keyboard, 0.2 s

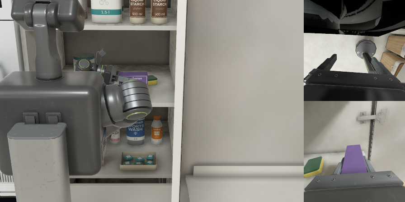R -78 462 1512, 97 23 5, 5 0 -100, 49. L -607 480 1256, 0 100 0, 100 0 1, 110. Camera 1788, 0 35 94, 100 -1 0

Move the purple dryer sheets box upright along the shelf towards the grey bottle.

R> d7 r15 w2 q1 x2
